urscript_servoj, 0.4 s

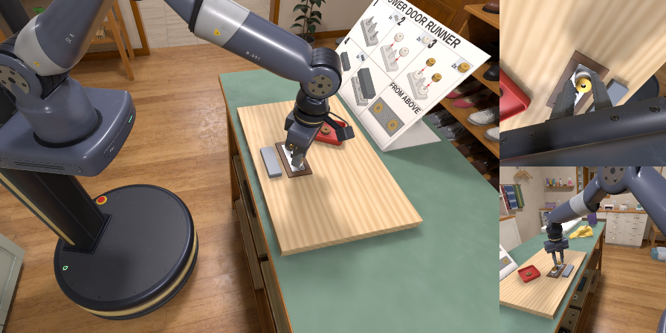R joints 4 59 53 0 69 -160, 655 -35 67, -2 1 -100, -40 -92 0, 26. Torso joints 520. Base. Camera 579 -497 567, -6 64 -77, 99 11 2
servoj([0.0621, 1.0381, 0.9191, 0.0056, 1.2002, -2.7980])
rq_move(195)
set_torso([0.520])
set_base([0.000, 0.000, 0.0000])

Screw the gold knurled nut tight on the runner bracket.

servoj([0.0613, 1.0372, 0.9201, 0.0048, 1.1999, -2.5306])
rq_move(225)
set_base([0.000, 0.000, 0.0002])
